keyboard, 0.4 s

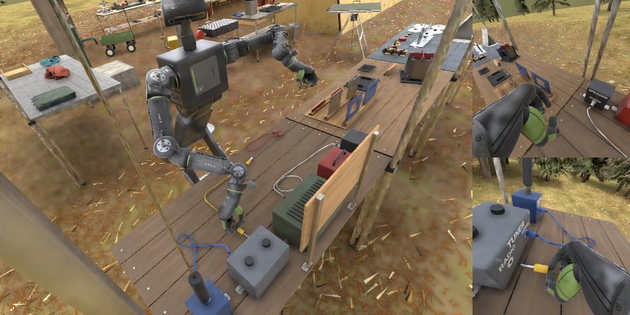R -86 797 514, 25 90 -35, -82 1 -57, 0, tips 17 36 107, 19 53 108, 7 45 63, -10 43 56, -22 42 50. L 295 558 1121, 12 88 -45, -96 0 -27, 10, tips 17 -29 106, 17 -65 108, 6 -44 74, -10 -40 66, -22 -40 59. Base. Camera 827, -7 65 76, 99 11 0

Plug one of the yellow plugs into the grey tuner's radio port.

R> d12 r4 s10 i1 e1 j1 L> d1
